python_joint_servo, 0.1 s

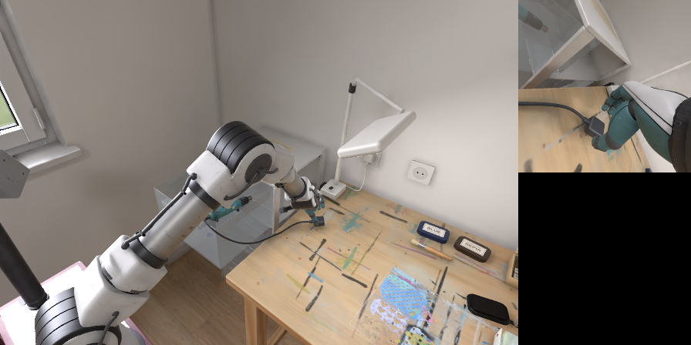R joints 16 50 13 92 -42 -10 -8, 1026 -152 161, 29 -25 -92, 82 56 11, 54, tips 15 12 124, 21 81 126, 4 81 125, -13 82 122. Camera 262 -532 902, 63 54 -56, 65 -76 0
arm.servo_j([0.272, 0.878, 0.221, 1.614, -0.732, -0.171, -0.139])
arm.gripper.move(0.054)
arm.move_thumb(0.015, 0.012, 0.124)
arm.move_index(0.021, 0.081, 0.126)
arm.move_middle(0.004, 0.081, 0.125)
arm.move_ring(-0.013, 0.082, 0.122)

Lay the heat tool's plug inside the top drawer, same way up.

arm.servo_j([0.268, 0.917, 0.210, 1.585, -0.733, -0.184, -0.148])
arm.move_middle(0.004, 0.082, 0.125)
arm.move_ring(-0.013, 0.083, 0.122)
